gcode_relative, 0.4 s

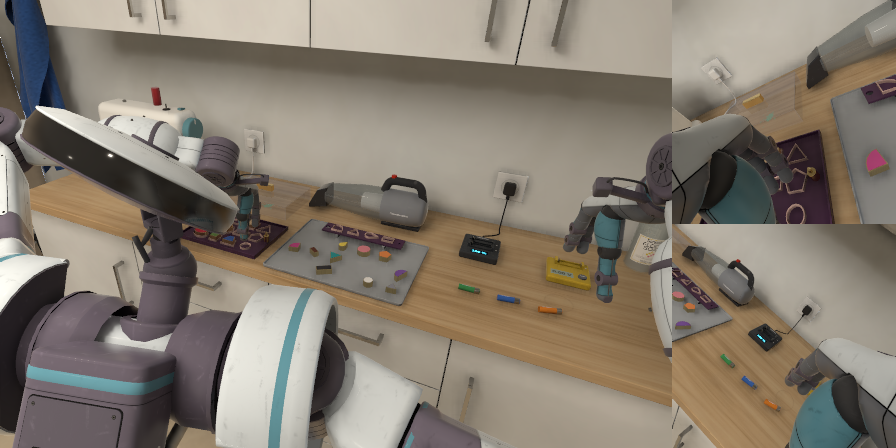R 384 -633 234, 0 0 -100, 100 0 0, 119, tips 21 -14 152, 30 130 154, 6 130 155. L 658 72 77, 0 0 -100, -99 -11 0, 49, tips 21 -22 153, 33 -93 155, 9 -90 155. Base. Camera -274 -297 623, 87 13 -48, 16 -99 3

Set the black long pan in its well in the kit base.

T2 G91 G1 X-12.5 Y-43.3 Z-0.6 A-0.2 B-0.4 C2.5 S31.1
T2 M100 (thumb) 0.0 -2.7 -1.0
T2 M100 (index) 0.0 5.0 -1.0
T2 M100 (middle) 0.0 3.9 -1.0
